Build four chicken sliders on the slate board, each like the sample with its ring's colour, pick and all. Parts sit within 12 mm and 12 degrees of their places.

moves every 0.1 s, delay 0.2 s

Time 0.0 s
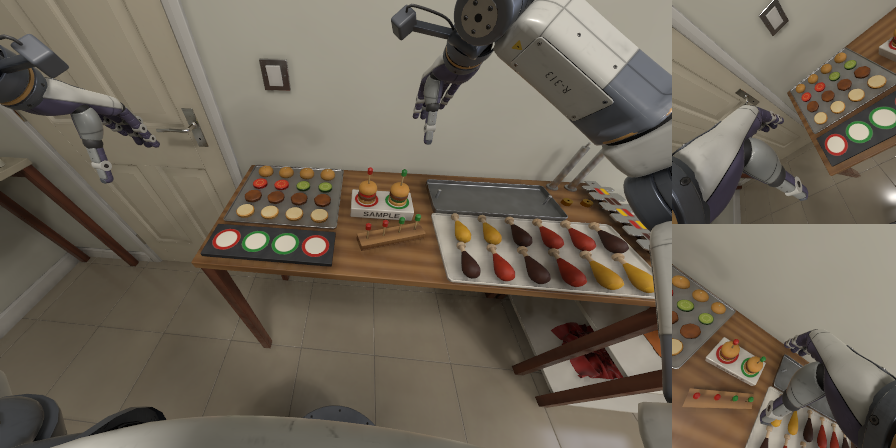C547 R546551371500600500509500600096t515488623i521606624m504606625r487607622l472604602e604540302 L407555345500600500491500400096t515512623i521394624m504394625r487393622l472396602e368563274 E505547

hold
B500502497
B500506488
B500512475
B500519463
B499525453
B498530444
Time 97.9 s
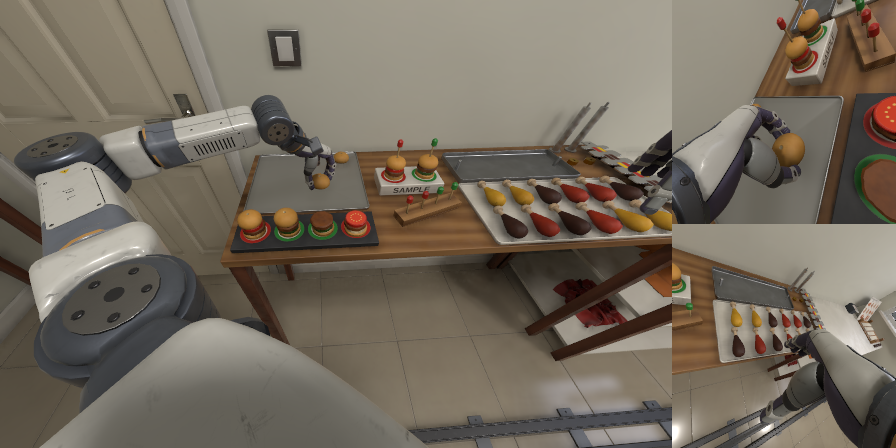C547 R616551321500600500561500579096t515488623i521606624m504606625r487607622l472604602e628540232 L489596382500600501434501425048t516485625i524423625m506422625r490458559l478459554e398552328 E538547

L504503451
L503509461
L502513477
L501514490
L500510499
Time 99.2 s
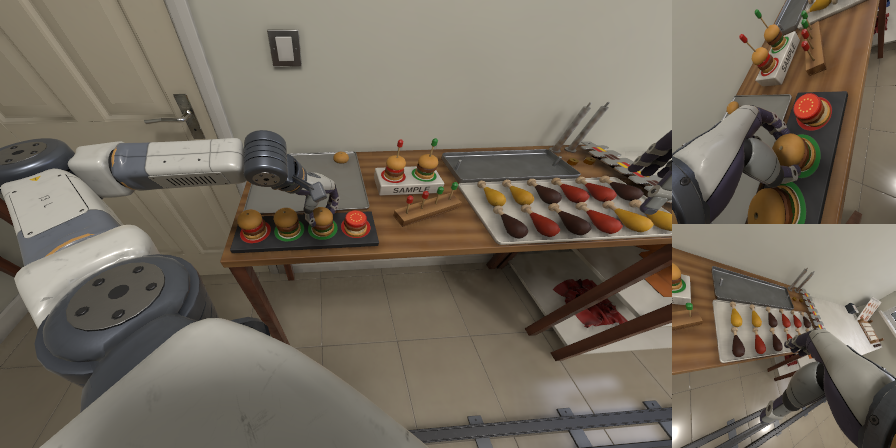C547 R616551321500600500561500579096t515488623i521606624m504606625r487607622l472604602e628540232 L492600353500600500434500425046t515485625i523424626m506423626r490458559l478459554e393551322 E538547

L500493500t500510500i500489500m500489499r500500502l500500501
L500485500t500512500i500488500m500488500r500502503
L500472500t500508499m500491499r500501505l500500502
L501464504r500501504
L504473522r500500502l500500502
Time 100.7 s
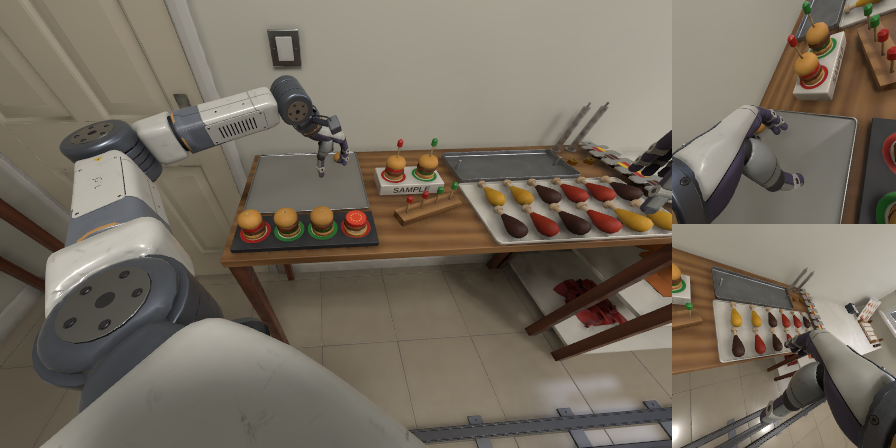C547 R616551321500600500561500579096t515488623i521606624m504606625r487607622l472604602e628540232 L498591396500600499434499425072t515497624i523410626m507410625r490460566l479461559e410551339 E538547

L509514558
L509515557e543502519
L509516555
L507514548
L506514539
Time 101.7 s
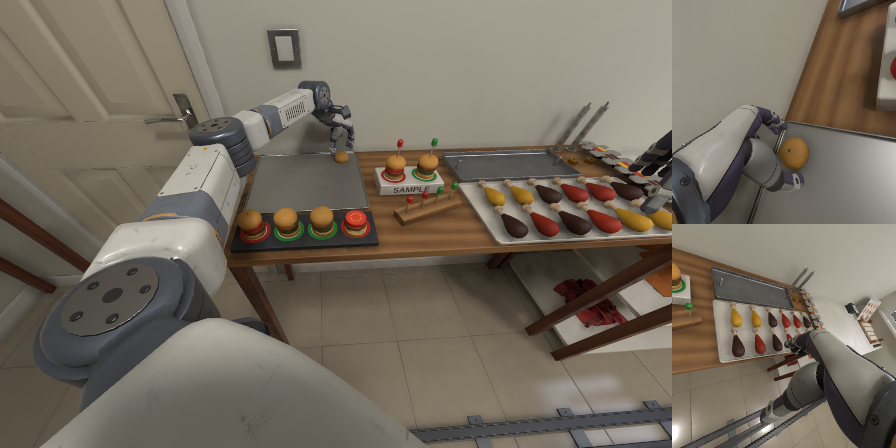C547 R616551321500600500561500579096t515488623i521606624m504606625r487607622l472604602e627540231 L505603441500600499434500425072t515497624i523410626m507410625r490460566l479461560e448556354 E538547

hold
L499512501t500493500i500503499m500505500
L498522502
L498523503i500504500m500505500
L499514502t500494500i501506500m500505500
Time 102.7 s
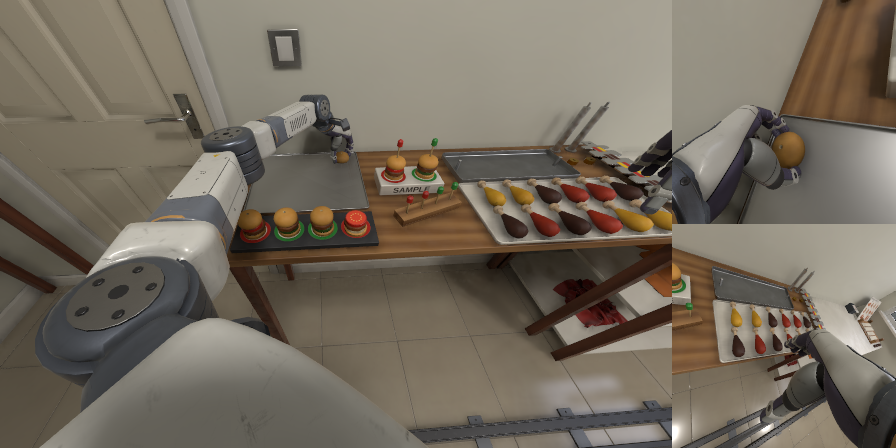C547 R616551321500600500561500579096t515488623i521606624m504606625r487607622l472604602e628540232 L505612443500600500434500425054t515487624i524418625m506418625r490460566l479461560e451560354 E538547

Lt500496500i500501500m500502500l500500499
Lt500492500m500503499r500500497l500500498
Lt500493500i499502500l501500497
Li499504500m500503500r500500497
L501498499m500504500r500500497l501499497
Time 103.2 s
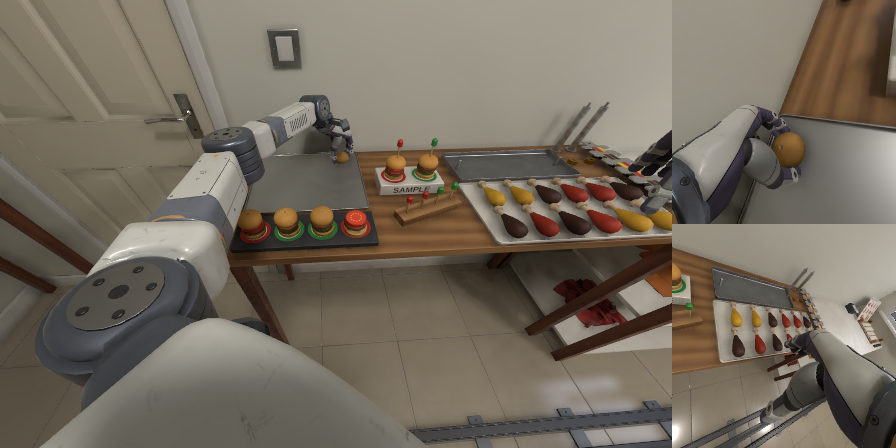C547 R616551321500600500561500579096t515488623i521606624m504606625r487607622l472604602e628540232 L505612443500600500434500425052t515487624i524420625m506419625r490460565l479461559e450560354 E538547

L501493496r500500497
L501487486m500503499
L502484471r500499498l500499499
L503483457
L505484447e454488488
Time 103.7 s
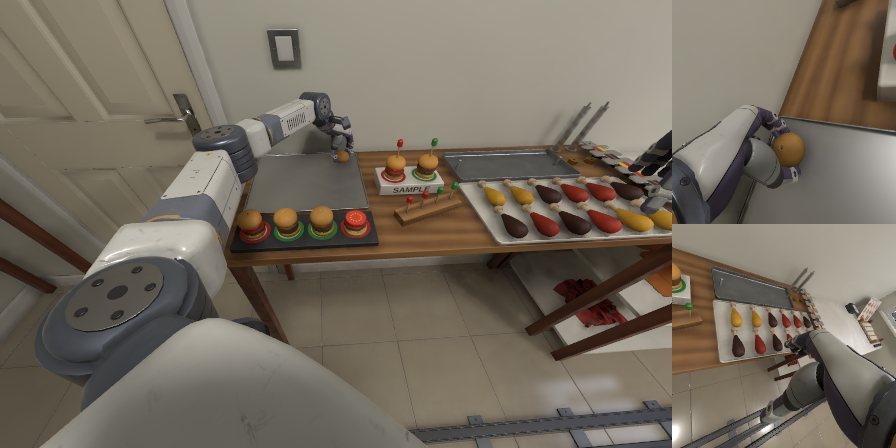C547 R616551321500600500561500579096t515488623i521606624m504606625r487607622l472604602e627540231 L505609440500600500434500425050t515486624i523422625m506421625r490460560l479460555e447559353 E538547

L506485442t500494500m500503500l500500499e458487487
L506486440
L506487439
L506486440t500494499i500504499m500504499r499499499
L505488440
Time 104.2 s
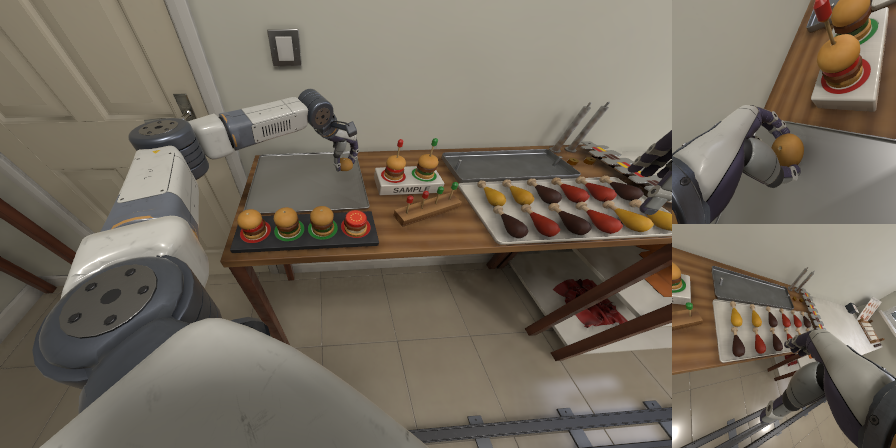C547 R616551321500600500561500579096t515488623i521606624m504606625r487607622l472604602e628540232 L508602413500600501434501425048t515485625i523423625m506421625r490459559l479460553e425554348 E538547

L506488439
L506489440
L506490439
L506493440
L506496441
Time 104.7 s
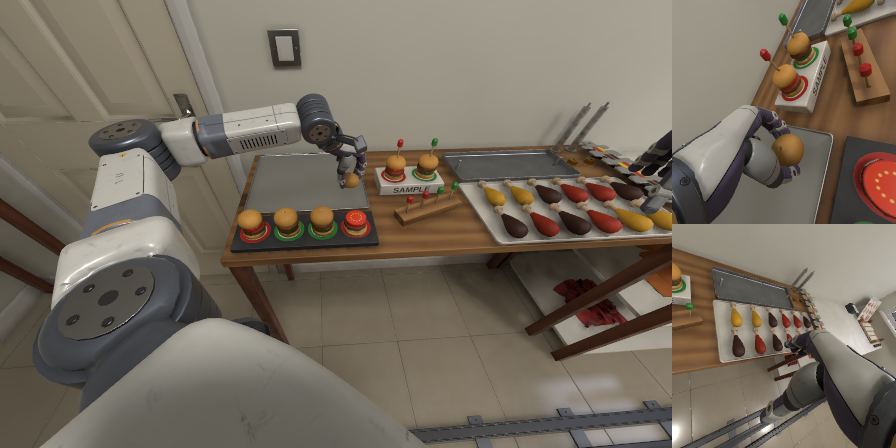C547 R616551321500600500561500579096t515488623i521606624m504606625r487607622l472604602e628540232 L511596383500600501434501425046t515484624i524424625m506422625r490458559l479460553e415552342 E538547

L506500446e500497501
L505506455e502499502
L503511469e503500502
L501515484
L500512496
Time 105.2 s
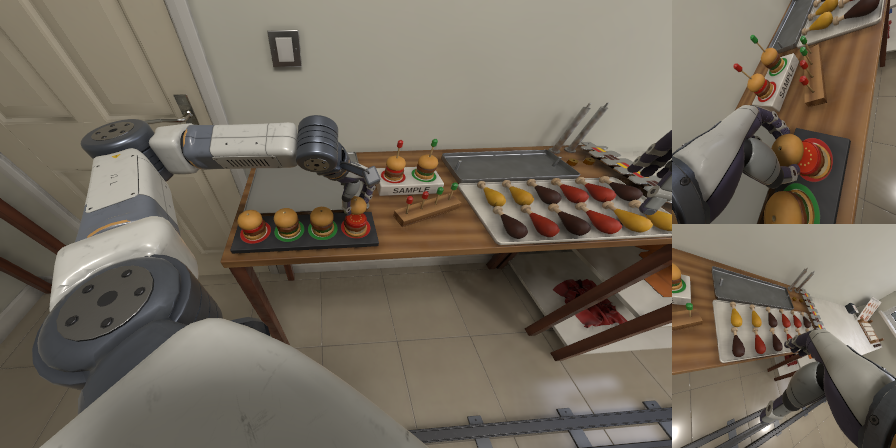C547 R616551321500600500561500579096t515488623i521606624m504606625r487607622l472604602e628540232 L513595359500600501434501425046t515484624i523424625m506423625r490458559l479460553e413552341 E538547

hold
hold
hold
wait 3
L501500501
hold
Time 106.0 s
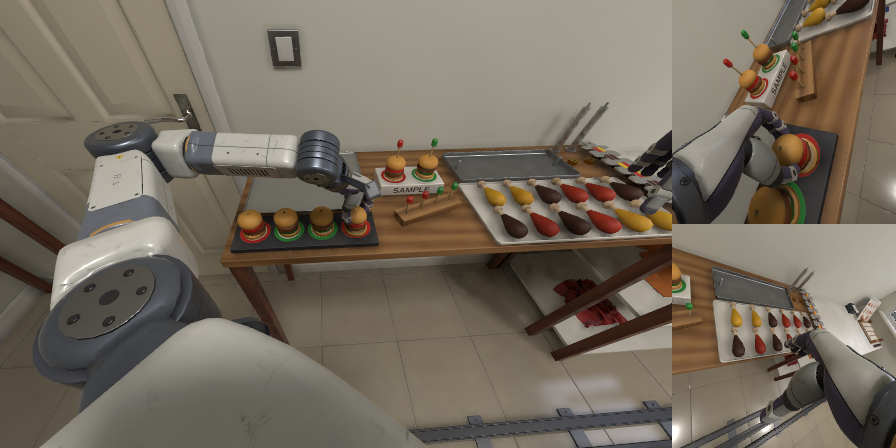C547 R616551321500600500561500579096t515488623i521606624m504606625r487607622l472604602e628540232 L513600355500600500434500425045t515484624i523424625m506423625r490458559l479460553e413553341 E538547

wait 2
Lt500496500i500502500m500502500
L500499500t500499500i500501500m500501500
L500498500t500501500i500499500m500499500
L500497500t500503500i500497500m500497500
L500494500t500505500i500494500m500494500
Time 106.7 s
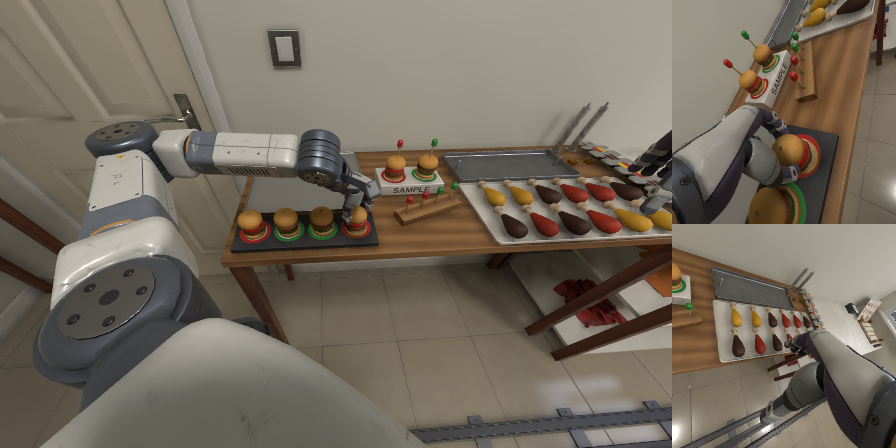C547 R616551321500600500561500579096t515488623i521606624m504606625r487607622l472604602e628540232 L514600355500600500434500425046t515484624i524424625m507423625r490458559l479460553e413553341 E538547

L500489500t500511500i500488500m500489500r500501503l500501502
L500479500r500501505l501502503
L504472501l501502503
L520474506r500501504l501501503
L537484512r500500502
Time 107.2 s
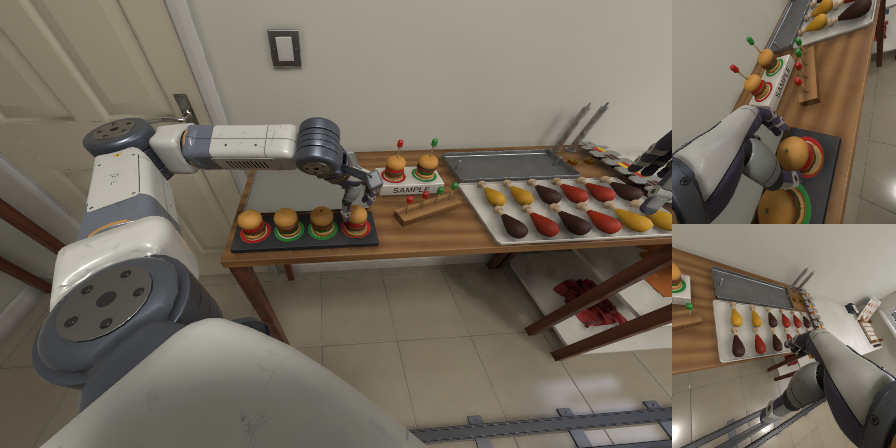C547 R616551321500600500561500579096t515488623i521606624m504606625r487607622l472604602e628540232 L514595355500600500434500425066t515494624i524413625m507413625r490459561l478461555e414552341 E538547

L549492517r500500502e548493523
L551497518l500500501
L549501517r500500501
L545503514l500499501
L538506512
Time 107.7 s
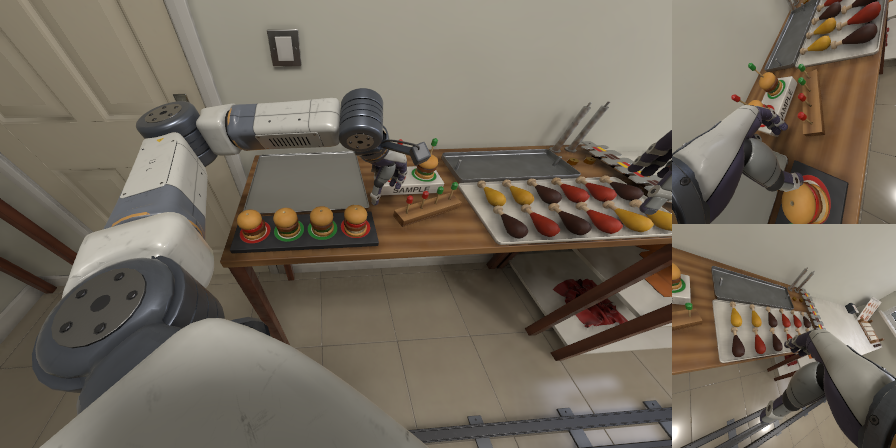C547 R616551321500600500561500579096t515488623i521606624m504606625r487607622l472604602e627540231 L533587362500600500434500425070t515496624i524411625m507411625r490460565l479462558e431548350 E538547

L531508510
L520510507
L510509504
L503505502
hold
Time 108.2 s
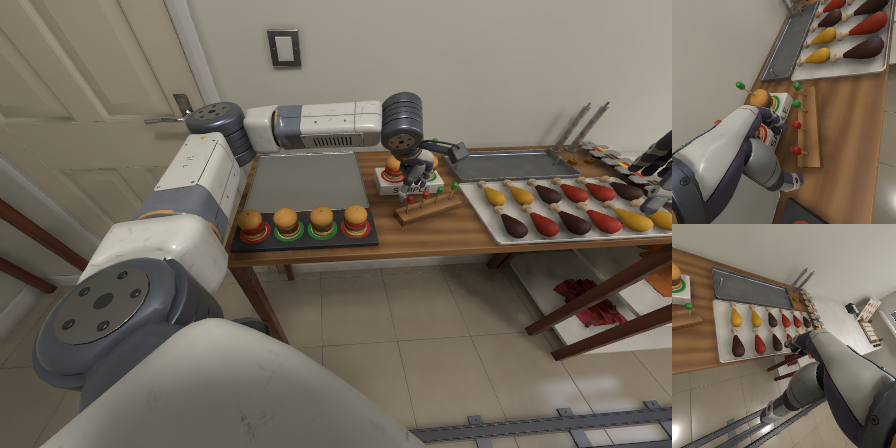C547 R616551321500600500561500579096t515488623i521606624m504606625r487607622l472604602e627540232 L549591367500600500434499425070t515496624i524411625m507411625r490460566l479461559e448550354 E538547

hold
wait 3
L500500499
hold
hold
hold
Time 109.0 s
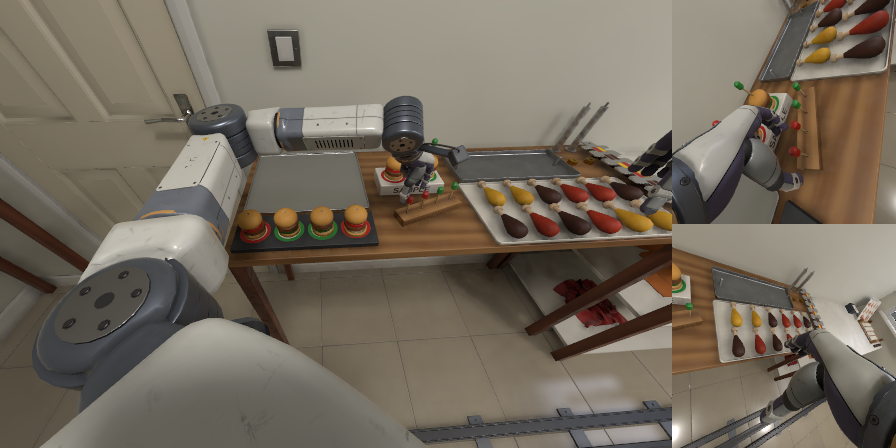C547 R616551321500600500561500579096t515488623i521606624m504606625r487607622l472604602e628540232 L549591367500600500434500425070t515496624i524411625m507411625r490460566l479461559e449550354 E538547

L500502500t500493500i500508500m500506500
L500504500t500487500i500514500m500512500
Li500514500m500512500
Lt500489500i500512500m500512500
Lt500491500i500504500m500505500
Lt500497500i500504500m500505500
Lt500498500m500504500
